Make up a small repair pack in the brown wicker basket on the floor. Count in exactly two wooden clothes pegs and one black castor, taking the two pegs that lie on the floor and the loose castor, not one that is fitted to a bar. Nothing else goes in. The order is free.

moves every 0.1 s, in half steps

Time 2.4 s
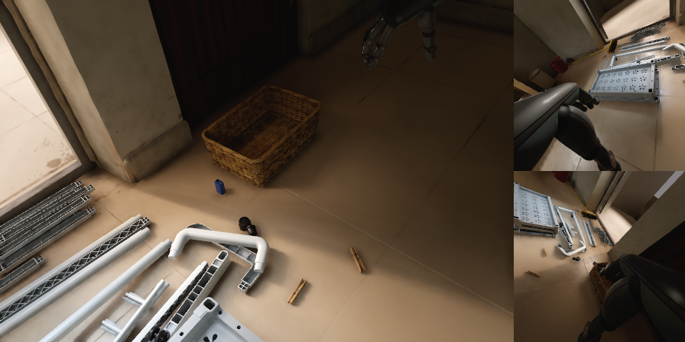C545 R574615450500600500400500495114t518487647i525624648m505625649r485625645l467623622e670552502 L550617257500600500600500505114t518513647i525376648m505375649r485375645l467377622e624629237

R502498500 L502498500
R491504510500502500500
R477514522500504500500
R455532544502514498500
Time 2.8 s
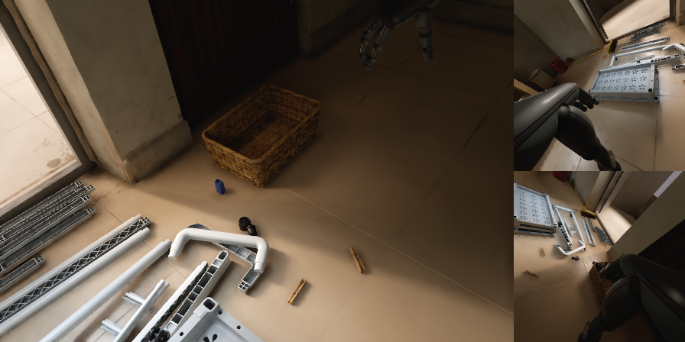C545 R572617452500600500400500496114t518487647i525624648m505625649r485625645l467623622e670555502 L550617257500600500600500505114t518513647i525376648m505375649r485375645l467377622e624629237

R434550564503528495500
R418562579503542493500
R409568584503548493500
R407570587505552491500 L500500498
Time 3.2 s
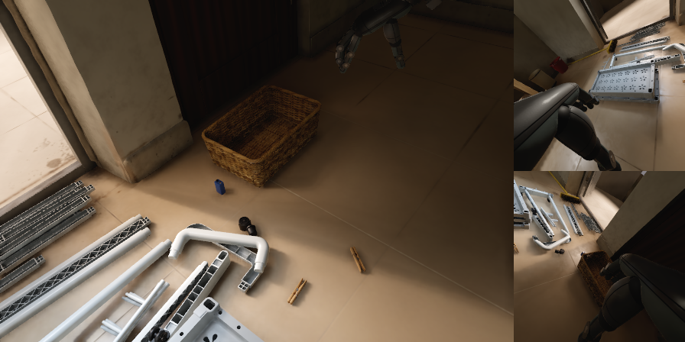C545 R560627465504600500402504518114t518487647i525624648m505625649r485625645l467623622e664577495 L550617257500600500600500505114t518513647i525376648m505375649r485375645l467377622e624629237

R405572587505552491500
R406572589507552491500
R406572589507552493500
R406570589507552493500
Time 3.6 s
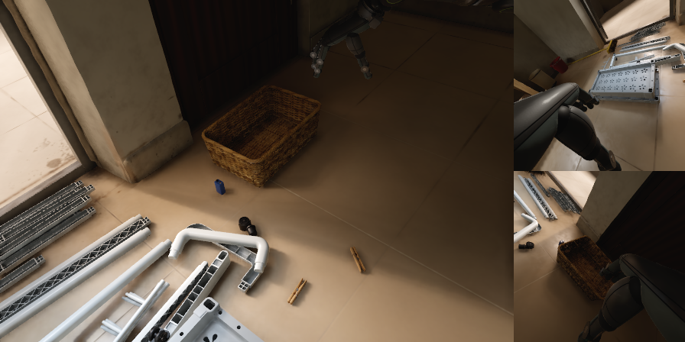C545 R545638479510600500411509545114t518487647i525624648m505625649r485625645l467623622e649596484 L550617257500600500600500505114t518513647i525376648m505375649r485375645l467377622e624629237

R406570589507552493500
R416564579507544495500
R430552567506530497500
R453534546506516499500
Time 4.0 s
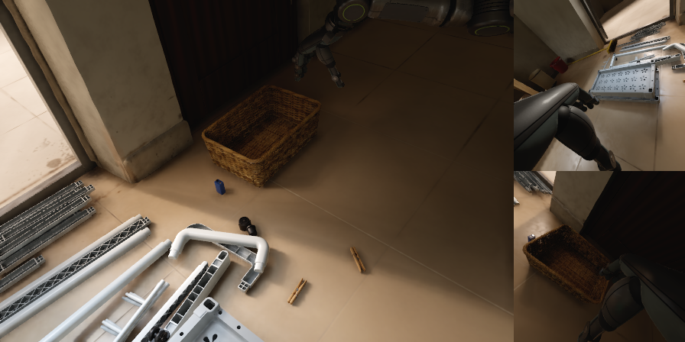C545 R532649491514599498424512563114t518487647i525624648m505625649r485625645l467623622e631602473 L550617257500600500600500505114t518513647i525376648m505375649r485375645l467377622e624629237

R474516527
hold
R499498504502502502500
hold
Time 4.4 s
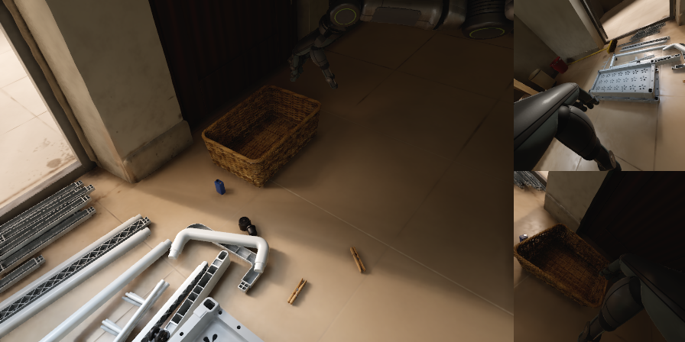C545 R530650493514599500425511565114t518487647i525624648m505625649r485625645l467623622e628602470 L550617257500600500600500505114t518513647i525376648m505375649r485375645l467377622e624629237

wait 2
R500496500
R500494500
R500492500
hold
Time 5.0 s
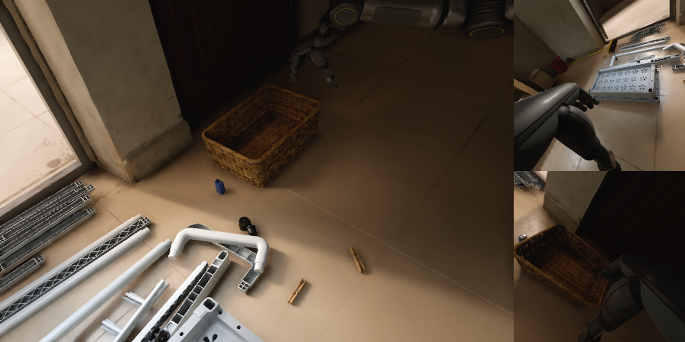C545 R530650493514599500425511565114t518487647i525624648m505625649r485625645l467623622e628602470 L550617257500600500600500505114t518513647i525376648m505375649r485375645l467377622e624629237

R500494500
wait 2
R500500500 L502500500
R500508500e498512498 L502510500e500512502
R502520500e498526498 L502522500e500524502
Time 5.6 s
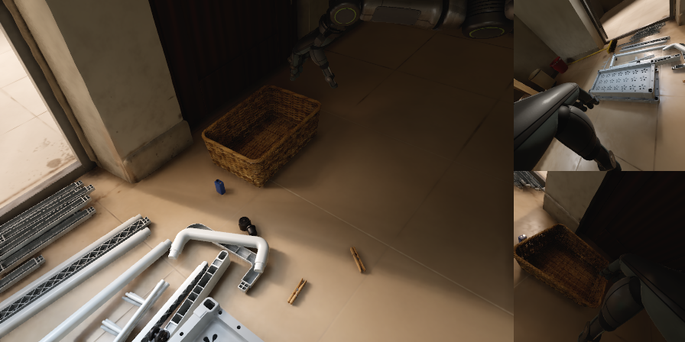C545 R529650494514599500425511565114t518487647i525624648m505625649r485625645l467623622e628602470 L550618257500600500600500505114t518513647i525376648m505375649r485375645l467377622e624629237

R502536500e500542498 L500538500e500540500
R502550500e500552498 L500552500e502552502
R500564500e499562494 L500564500e509562505
R500566500e499564494 L502568498e509564505
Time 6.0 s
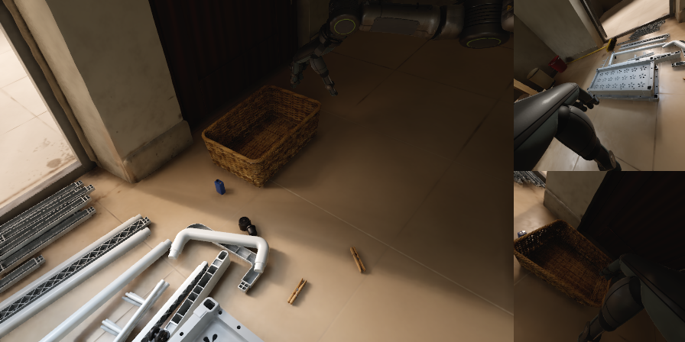C545 R530658494514599500425511565114t518487647i525624648m505625649r485625645l467623622e628609470 L550625257500600500600500505114t518513647i525376648m505375649r485375645l467377622e625636237

R500562500e499562496 L502564498e507562503
R502556500e500560498 L502558498e502558502
R502552500e500558498 L500556500e500558502
R502554500e500558498 L500556500e500558502
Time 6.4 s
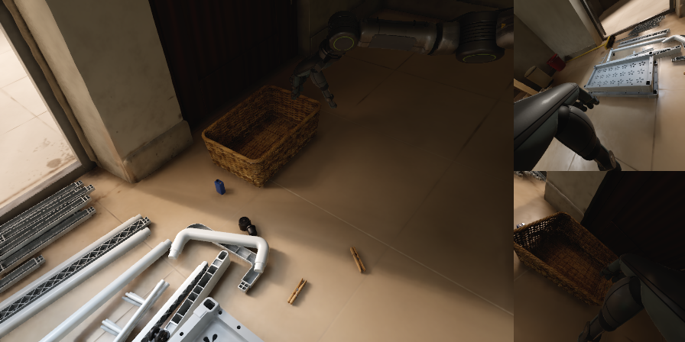C545 R530668494514599500425511565114t518487647i525624648m505625649r485625645l467623622e628619470 L550635257500600500600500505114t518513647i525376648m505375649r485375645l467377622e625646238

R500550500e498558498 L500554500e498556500
R500552500e498558498 L502554500e498556500
R500552498e498558498 L502552500e498556498
R500554498e498560498 L502556500e500558500
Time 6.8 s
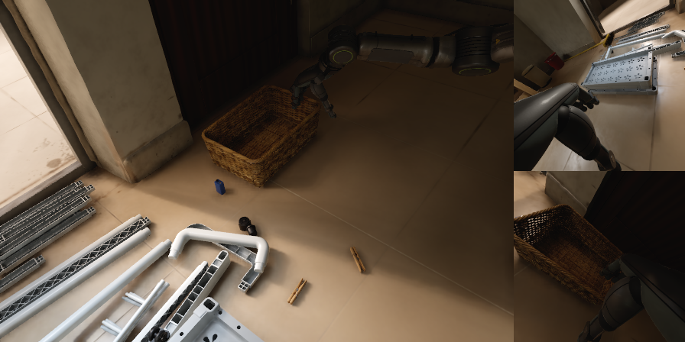C545 R530677494514599500425511565114t518487647i525624648m505625649r485625645l467623622e628628470 L550644257500600500600500505114t518513647i525376648m505375649r485375645l467377622e625655238

R500556498e500560498 L500558498e500558500
R500554500e500560498 L500558498e500558500
R500554500e500558498 L500556498e500558500
R500554500e500558498 L500554500e500558502
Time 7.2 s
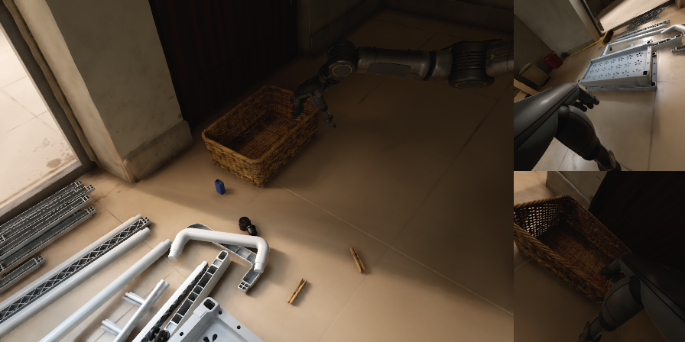C545 R529686494514599500425511565114t518487647i525624648m505625649r485625645l467623622e628638470 L550654256500600500600500505114t518513647i525376648m505375649r485375645l467377622e625665237

R500550500e500556500 L500550500e498554500
R502540500e498552502 L500542500e491550497
R502524500e498538502 L502528500e491536497
R500510500
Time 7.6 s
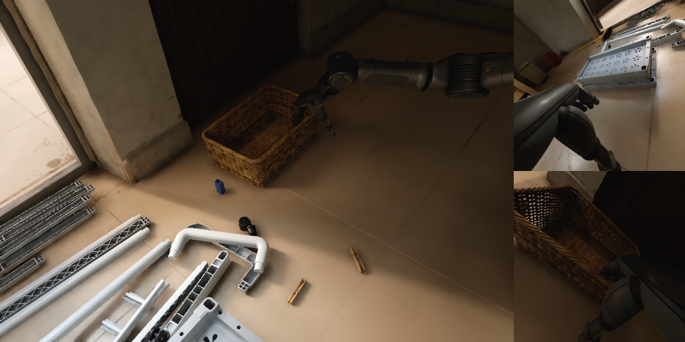C545 R530694494514599500425511565114t518487647i525624648m505625649r485625645l467623622e628646470 L550661257500600500600500505114t518513647i525376648m505375649r485375645l467377622e624673237

hold
L500500500
hold
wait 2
R507498493
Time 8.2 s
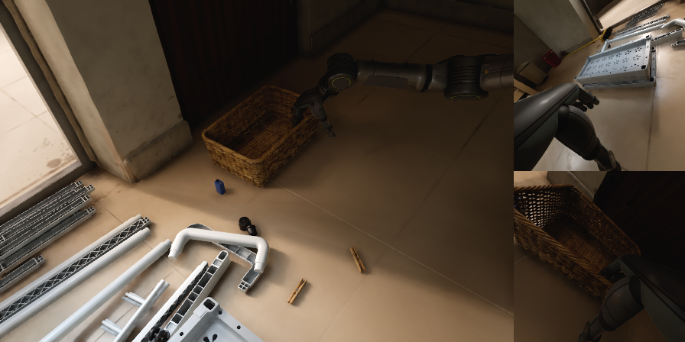C545 R529694494514599500425511565114t518487647i525624648m505625649r485625645l467623622e627646470 L550662257500600500600500505114t518513647i525376648m505375649r485375645l467377622e624673237

R514498487
R519498483
R521498480
R523498478
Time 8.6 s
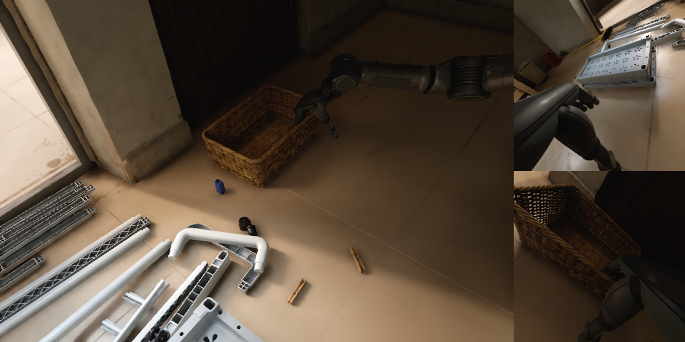C545 R532694491513599500425510565114t518487647i525624648m505625649r485625645l467623622e630648471 L550662257500600500600500505114t518513647i525376648m505375649r485375645l467377622e624673237

R524500476500502500500
R526500473500506500500
R528500471500508500500
R529500469500510500500
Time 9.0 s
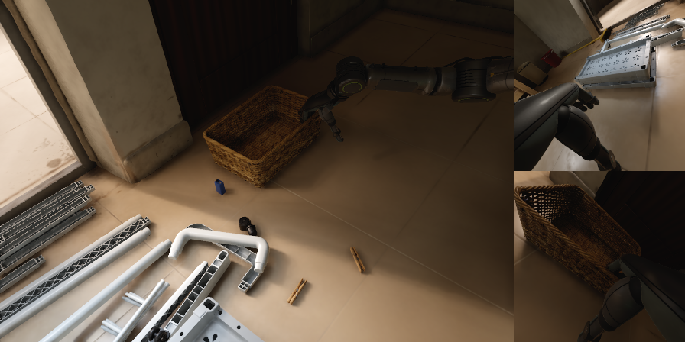C545 R536695487513599500427510567114t518487647i525626648m505625649r485625645l467623622e633650471 L550662257500600500600500505114t518513647i525376648m505375649r485375645l467377622e624673237

R529500469500510500500
R530500471500508500500i500498501
R528500473500506500500
R521500482500504500500i500498501
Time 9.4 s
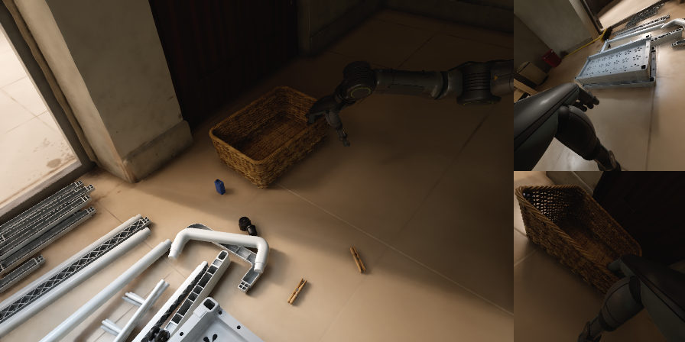C545 R540695483513599499430510571114t518487647i525625648m505625649r485625645l467623622e637652470 L550662257500600500600500505114t518513647i525376648m505375649r485375645l467377622e624673237

hold
R505500495i500497501
hold
Ri499499500
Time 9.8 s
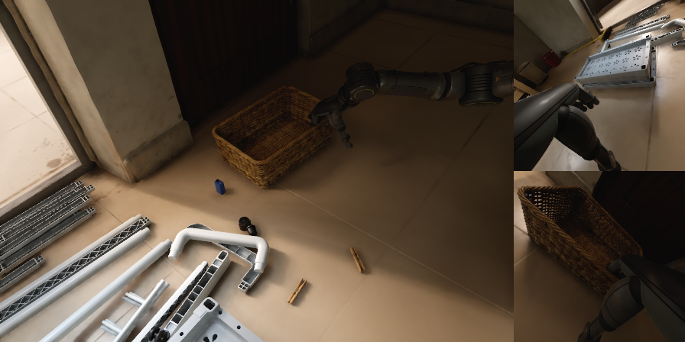C545 R541695481513599499431510571114t518487647i525623649m505625649r485625645l467623622e638653470 L550662257500600500600500505114t518513647i525376648m505375649r485375645l467377622e624673237

hold
R500488500
R500468502i500503499
R496438503500498500500
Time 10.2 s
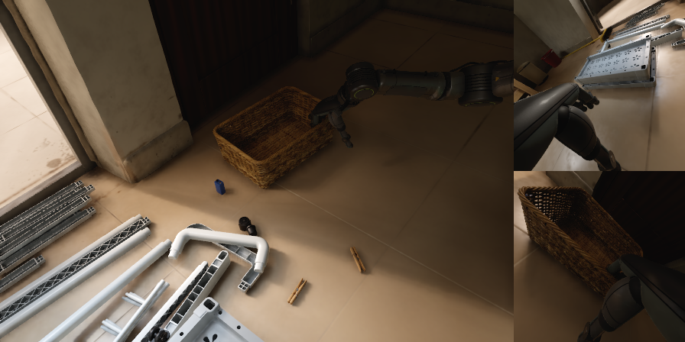C545 R542694481513599499431510571114t518487647i524620650m505625649r485625645l467623622e638652471 L550662257500600500600500505114t518513647i525376648m505375649r485375645l467377622e624673237

R492408503500496502500i501505498
R485396496501486504500
R477400486500474510500
R471416474500466512500i500504499
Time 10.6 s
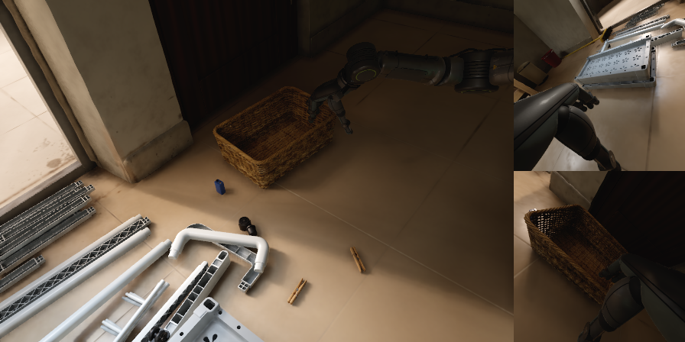C545 R540680481511599500426509567114t518487647i525620650m505625649r485625645l467623622e636645476 L550662257500600500600500505114t518513647i525376648m505375649r485375645l467377622e624673237

R468432469500466512500
R473452472500474510500
R483470481499484506500
hold
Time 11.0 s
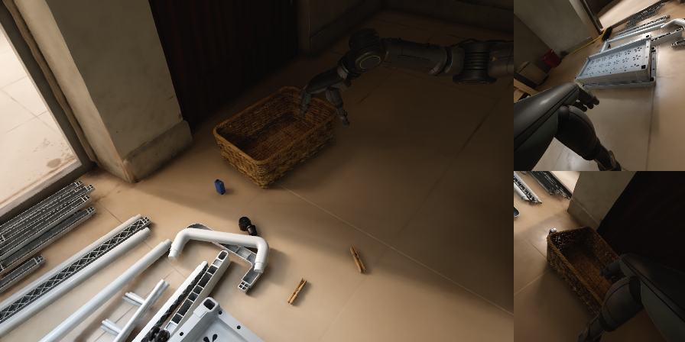C545 R535671477506600501416504554114t518487647i525623649m505625649r485625645l467623622e635641479 L550662257500600500600500505114t518513647i525376648m505375649r485375645l467377622e624673237

hold
hold
hold
Rm500499500
Ri498501500m500482499r500490501l500498501
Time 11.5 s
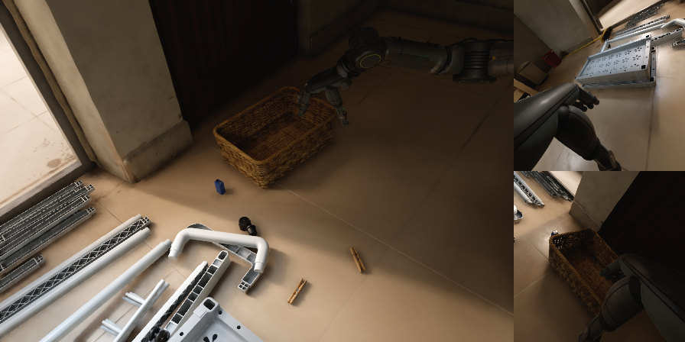C545 R534671476505600501416504554114t518487647i525623649m505623649r485625645l467623622e635640479 L550662257500600500600500505114t518513647i525376648m505375649r485375645l467377622e624673237

Ri495501499m500452485r500456495l502476508
Ri494501499m502437458r502428464l506440497
Rm503452445r503441441l509429465
Ri498500500m502479459r502473445l506456443
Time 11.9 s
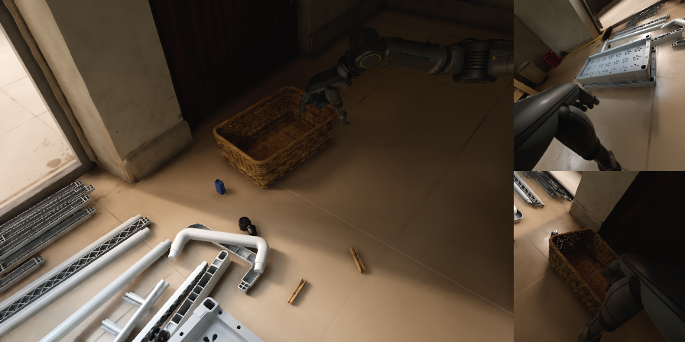C545 R535671477505600501416504554084t518487647i519625648m507554599r487548596l474549603e635640479 L550662257500600500600500505114t518513647i525376648m505375649r485375645l467377622e624673237

Rm501495482r501496472l502487459
Rm500499495l500501481
Rr500500498
R502500489500498500500t500503501i500497501r500500498l500501496
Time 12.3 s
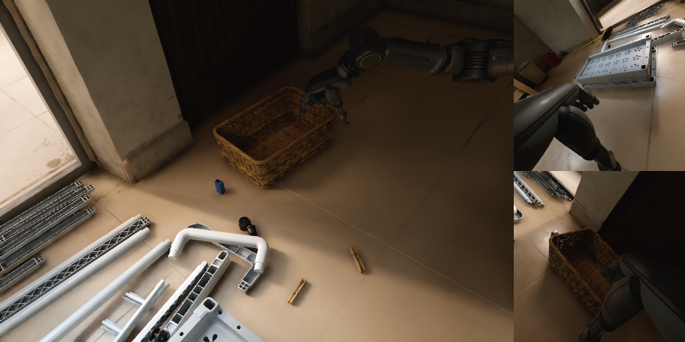C545 R535671477505600501416504554083t518487647i518624648m507552589r488547580l475546572e635640479 L550662257500600500600500505114t518513647i525376648m505375649r485375645l467377622e624673237

R503504469t500507501i500493501
R507512446500492500500t500509501i500491501
R507518424500484500500t500510500i500490500
R509520411500476500500t500510500i500491500
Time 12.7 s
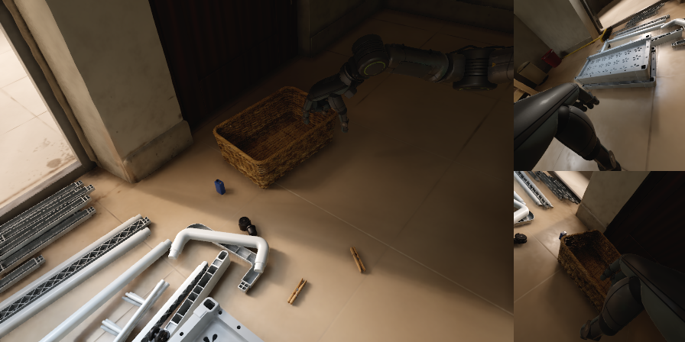C545 R535673468505600501413504549065t518499648i518611649m507552589r488547578l474547571e635644476 L550662257500600500600500505114t518513647i525376648m505375649r485375645l467377622e624673237

R510520405500470500500t500510500i500490500
R512516403498468502500t500510499i500490499
R512514403498466502500t500510496i500490494
R512512401498466502500t500510489i500490488
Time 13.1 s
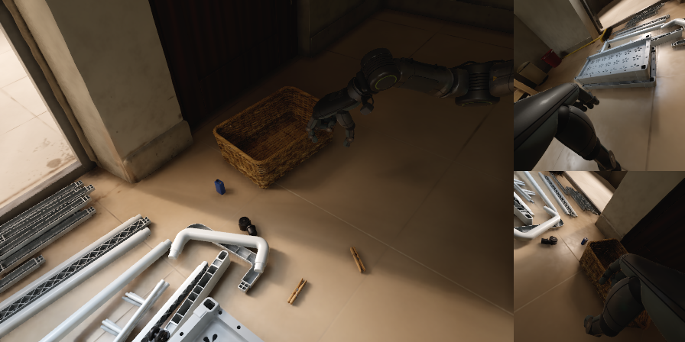C545 R537676453504600502406503533043t518513646i518597645m507552589r488547578l474547571e635652470 L550662257500600500600500505114t518513647i525376648m505375649r485375645l467377622e624673237

R512508401498466500500t500511483i500491484
R512506401498466500500t501508485i501491487
R512506401498464500500t501507491i501491493
R512510401498464500500t501508497i501495498
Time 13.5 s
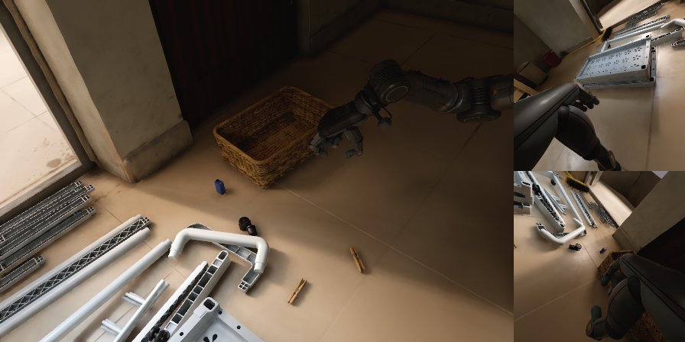C545 R539678437503600502401503515026t520525629i520585630m507552589r488547578l474547571e634659462 L550662257500600500600500505114t518513647i525376648m505375649r485375645l467377622e624673237

R512516403498464500500t500503499i500497500
R512522405498466500500t500502500i500496500
R513528407498466502500t500499500
R511536409498466502500t500503500
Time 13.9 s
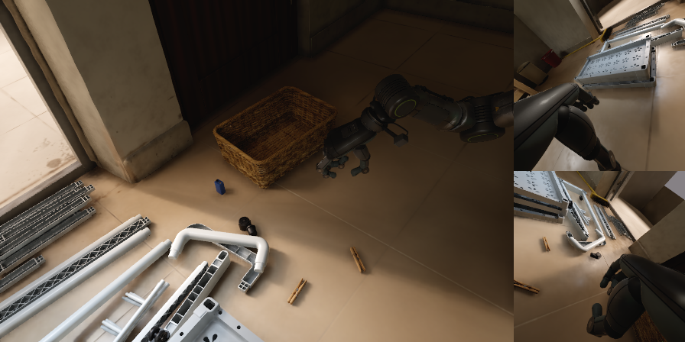C545 R541682422502600502400502495021t520528628i520581630m507552589r488547578l474547571e634667452 L550662257500600500600500505114t518513647i525376648m505375649r485375645l467377622e624673237

R511542411498466502500t500501499i500498499m500500499
R510544413498466500500t501506498i501494498m500500497r500501498l501500498
R510548413498466500500t501502500i500501500m500501500r500501500l501500500
R510550415496466501500t500502500i500499500
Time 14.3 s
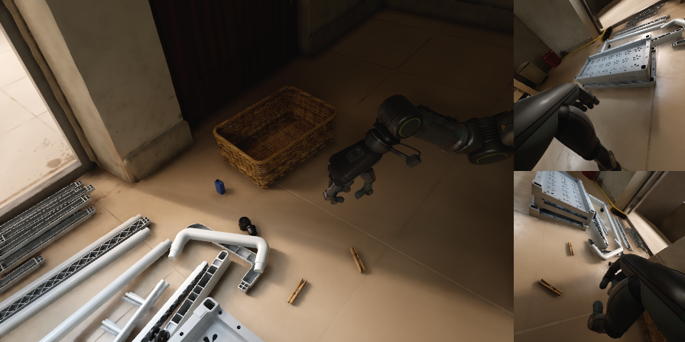C545 R542689408501600502403502476016t520532627i521579629m507552587r488548578l475547570e635675440 L550662257500600500600500505114t518513647i525376648m505375649r485375645l467377622e624673237

R510552415496464503500t500499501i499503501m500500502r500500501
R510552417498466502500
R510550415498468502500
R509546421498476500500
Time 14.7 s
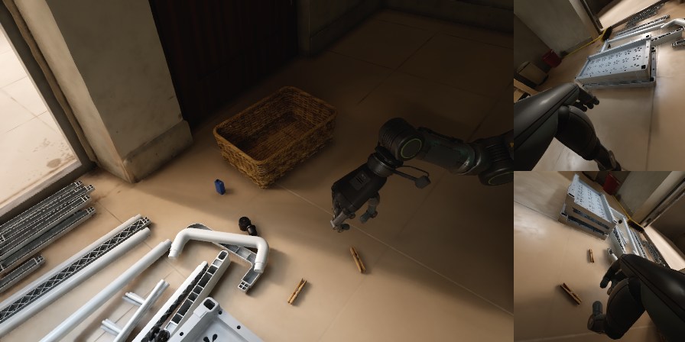C545 R544698394500600501409501459017t520531628i520580630m507552589r488548578l475547571e638681427 L550662257500600500600500505114t518513647i525376648m505375649r485375645l467377622e624673237

R508542430498484500500
R507530446498490500500
R505518467
hold
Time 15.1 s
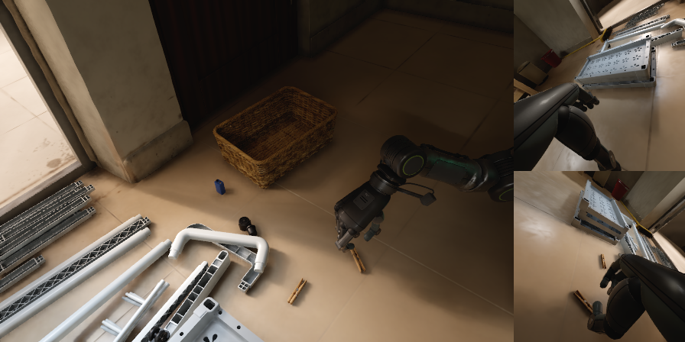C545 R545703386500600500411500453017t520531628i520581630m507552589r488548578l475547571e640684417 L550662257500600500600500505114t518513647i525376648m505375649r485375645l467377622e624673237

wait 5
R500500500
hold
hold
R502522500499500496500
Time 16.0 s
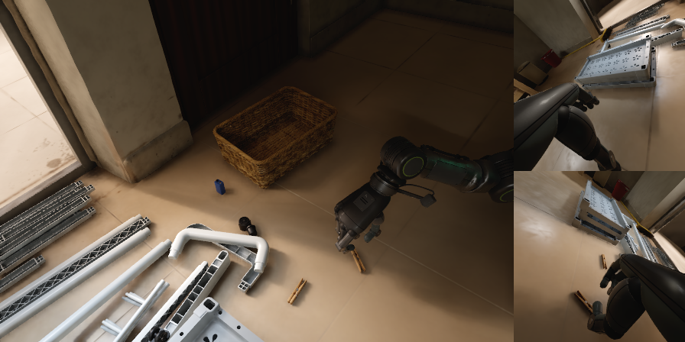C545 R545703386500600500411500453017t520531628i520581630m507552589r488548578l475547571e640685416 L550662257500600500600500505114t518513647i525376648m505375649r485375645l467377622e624673237

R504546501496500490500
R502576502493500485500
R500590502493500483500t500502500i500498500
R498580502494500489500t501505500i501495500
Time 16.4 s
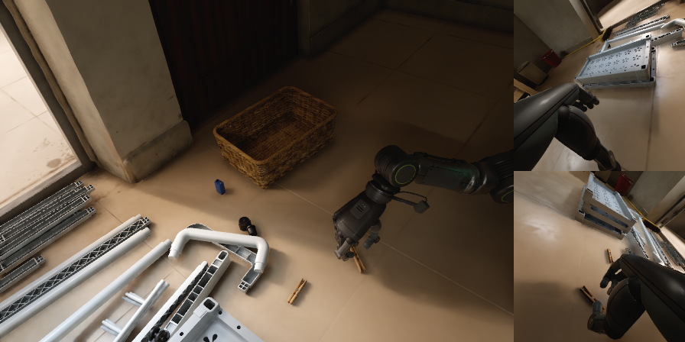C545 R546713386507600497412505453017t520532628i520580630m507552589r488548578l475547571e641685416 L550662257500600500600500505114t518513647i525376648m505375649r485375645l467377622e624673237

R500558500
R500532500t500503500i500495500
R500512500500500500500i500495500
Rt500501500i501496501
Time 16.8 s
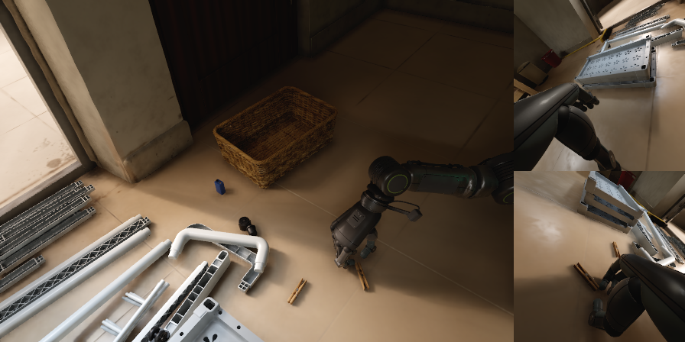C545 R545720386510599496412506453009t521536628i521574629m507552588r488548578l475547571e642685415 L550662257500600500600500505114t518513647i525376648m505375649r485375645l467377622e624673237

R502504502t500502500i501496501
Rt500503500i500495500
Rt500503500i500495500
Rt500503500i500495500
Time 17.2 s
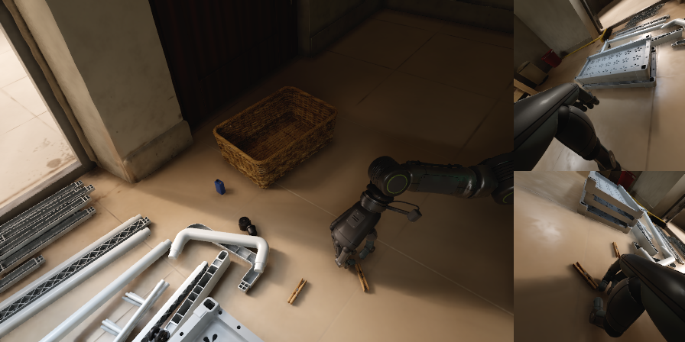C545 R545720385510599496412506453004t521539628i521571630m507552588r488548578l475547571e641685415 L550662256500600500600500505114t518513647i525376648m505375649r485375645l467377622e624673237

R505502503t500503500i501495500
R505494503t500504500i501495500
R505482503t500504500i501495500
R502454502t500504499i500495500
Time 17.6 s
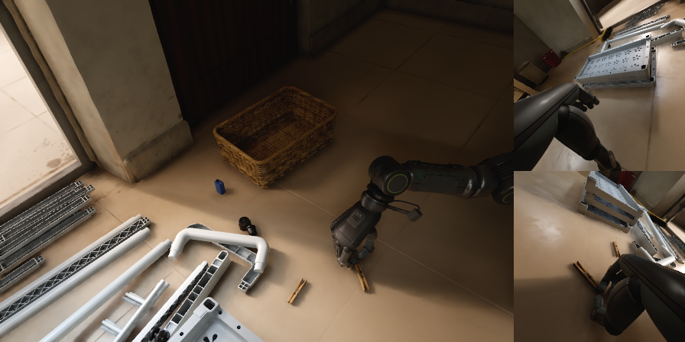C545 R546719386510599496412507453000t521543628i522566630m507552588r488548578l475547571e642685416 L550662257500600500600500505114t518513647i525376648m505375649r485375645l467377622e624673237

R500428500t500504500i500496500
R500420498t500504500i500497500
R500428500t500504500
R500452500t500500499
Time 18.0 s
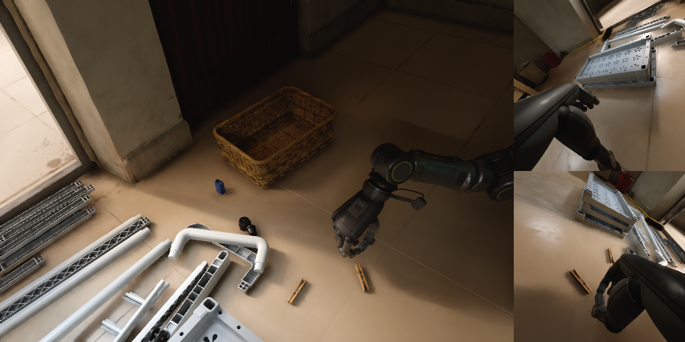C545 R546709386510599496412507453000t521548628i522563630m507551588r488548578l475547571e638684418 L550662257500600500600500505114t518513647i525376648m505375649r485375645l467377622e624673237

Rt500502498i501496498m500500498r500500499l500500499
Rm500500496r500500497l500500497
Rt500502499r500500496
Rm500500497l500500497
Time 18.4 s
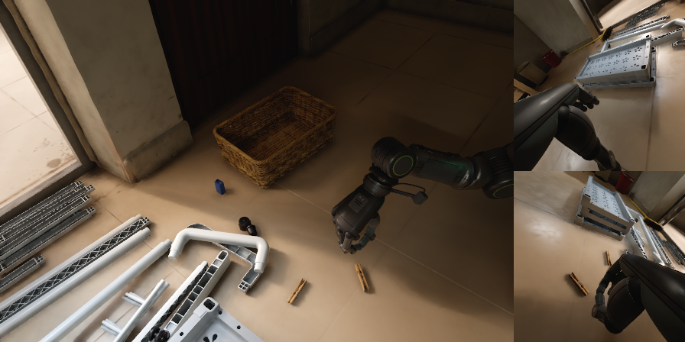C545 R546706386510599496412507453000t521547628i523561630m507552585r488548575l475547568e637683418 L550662257500600500600500505114t518513647i525376648m505375649r485375645l467377622e624673237

Rm500500497r500501497l500501498
R501498494498500500500t500500499i500500499m500500498r500501499
R501498484496498499500t500493502i499508500m500500502r500500502l501500501
R501500471493496495500t500487500i498516500l501498503
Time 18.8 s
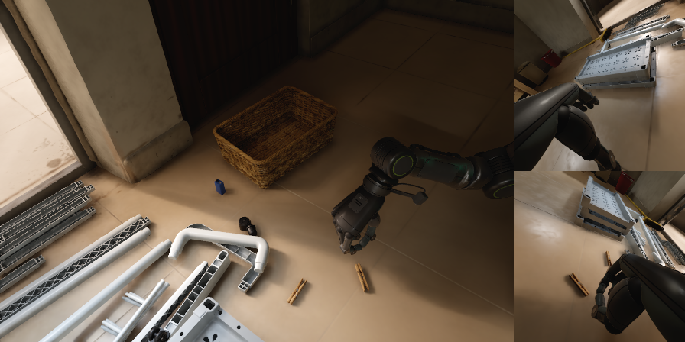C545 R546706385510599495412507453000t521545628i523563629m508552583r488548574l474548567e637683418 L550662257500600500600500505114t518513647i525376648m505375649r485375645l467377622e624673237

R500502464491496493500t500485502i498517500m500501504r500500502l501498504
R500508464491496493500i498511500m500500503r500500503l500500502
R500514465488496492500t500496500m500500503l500500502
R499522470488494492500
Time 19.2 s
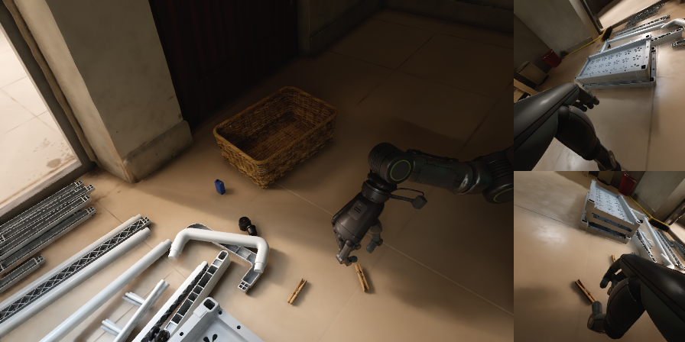C545 R546707379514599491413508451017t521531629i520580630m508552588r488548578l475546570e635683415 L550662257500600500600500505114t518513647i525376648m505375649r485375645l467377622e624673237

R498528474488494492500
R499534482491496493500
R500536488493496497500
R501538494496498499500
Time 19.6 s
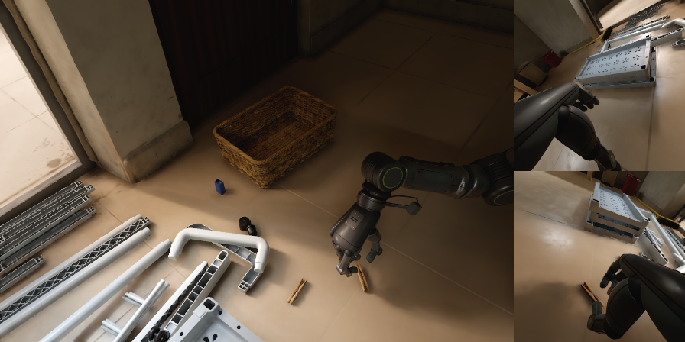C545 R546712375519597486415509448017t521531628i520581630m508552588r488548578l475546571e635683413 L550662257500600500600500505114t518513647i525376648m505375649r485375645l467377622e624673237

R501540496
R500538498t500504500i500497500
R500534500t500505500i501495500
R500524500i501495500
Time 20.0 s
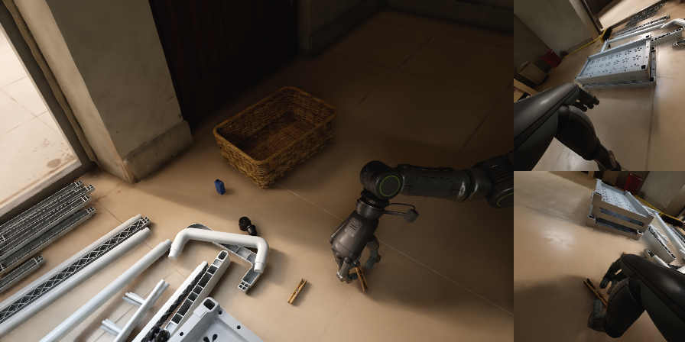C545 R546718375519597485416508447013t521534628i521578630m508552588r488548578l475546571e636684412 L550662257500600500600500505114t518513647i525376648m505375649r485375645l467377622e624673237

R500514500i501495500
Ri500495500
Rt500501499i500495500
Rt500502499i500495500
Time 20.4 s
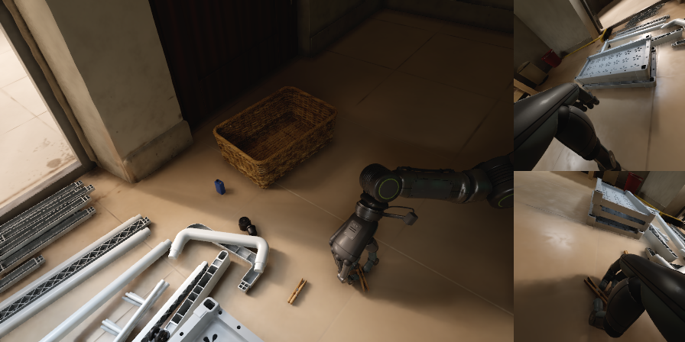C545 R546720375518597485416508447008t521537628i521573630m508552588r488548578l475546571e637684412 L550662256500600500600500505114t518513647i525376648m505375649r485375645l467377622e624673237

Rt500503500i501495500
Rt500503500i501495500
Rt500503500i500495500
R504496501t500500499i500499499
